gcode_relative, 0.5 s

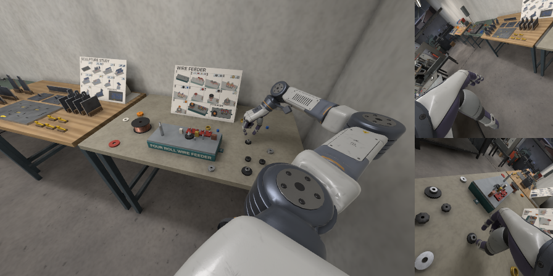R 265 -662 64, 0 0 -100, 77 64 0, 14, tips 15 27 125, 15 68 125, 6 43 74, -10 40 66, -21 39 60. L 515 366 574, 0 0 -100, -100 0 0, 96, tips 15 12 123, 21 -106 124, 4 -106 125, -13 -107 122, -28 -104 102. Base. Head -55 40. Camera 99 -69 509, 45 -63 -64, -81 -58 0

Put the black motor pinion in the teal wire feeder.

T1 G91 G1 X-1.1 Y1.0 Z-33.4 A0.0 B0.0 C0.0 S16.0
T1 M100 (thumb) -0.2 -2.1 0.0
T1 M100 (index) -0.9 1.2 1.1
